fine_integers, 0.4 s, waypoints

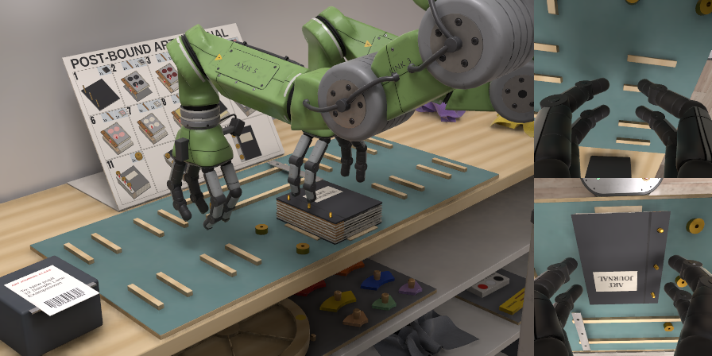R 393 -3 85, 0 0 -100, 0 100 0, 104, tips 18 -60 147, 18 60 147, -18 60 147, -18 -60 147. L 441 229 86, 0 0 -100, -100 -10 0, 32, tips 18 24 147, 18 -24 147, -18 -24 147, -18 24 147. Base. Camera -495 939 626, 69 -62 -38, -67 -74 -2
39292,-309,8453,-49,-31401,-17,10432,1849,-6009,14689,1842,6024,14679,-1842,6028,14689,-1842,-6033,14660,44069,22874,8552,23244,-21117,95,3158,1825,2390,14656,1842,-2368,14669,-1842,-2409,14670,-1842,2413,14653,0,0,0

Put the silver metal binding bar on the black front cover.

40214,-721,8741,-40,-31394,-2,9155,1849,-5009,14689,1842,5224,14680,-1842,5228,14689,-1842,-5233,14660,44069,22879,8553,23249,-21121,87,3125,1824,2342,14649,1842,-2371,14663,-1842,-2385,14664,-1842,2337,14647,3,-16,-4
